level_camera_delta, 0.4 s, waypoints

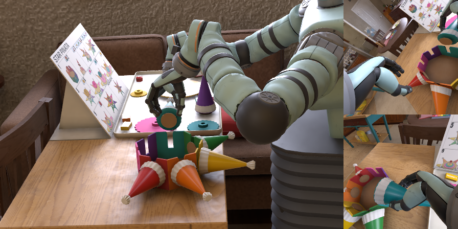R -47 594 1473, 29 64 -71, -90 44 3, 40, tips 12 14 105, 17 67 105, 4 65 105. L -40 494 1226, 0 100 0, 95 0 -31, 36, tips 13 -15 105, 18 -64 105, 3 -64 105. Base. Camera 716, -3 38 92, 100 7 0

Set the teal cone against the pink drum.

R499517493499500500485t501521495i499484497m501492498 L500500500t500501500m500500500 B500500500
